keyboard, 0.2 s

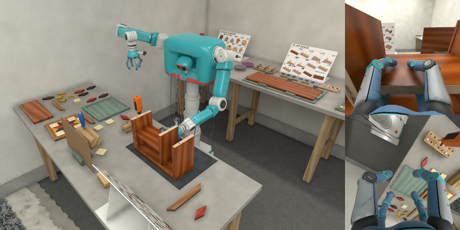R -282 624 1677, 0 100 1, -87 1 -49, 59, tips 0 -36 123, 36 0 123, 0 36 123, -37 0 123. L -66 846 1114, -72 -1 -69, -49 -70 52, 32, tips 0 22 121, 24 0 123, 0 -23 121, -22 0 121. Base. Camera 967, -1 52 85, 100 2 0

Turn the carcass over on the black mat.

L> d36 w35 x2 ring 0 0 -1
